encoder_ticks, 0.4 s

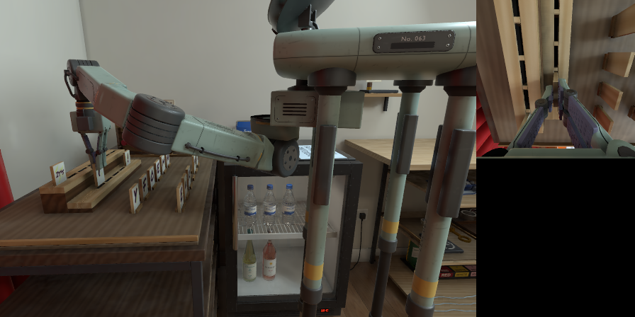R joints -61 107 74 92 71 105 37, 718 110 987, 0 0 -100, -96 -29 0, 7. Torso joints 595. Base. Camera 143 730 1200, 24 -94 -26, -97 -25 0
1349,3270,2888,3095,2861,3243,2473,7,595,0,0,2048

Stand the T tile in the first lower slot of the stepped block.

1346,3260,2897,3107,2869,3232,2469,0,595,0,0,2048
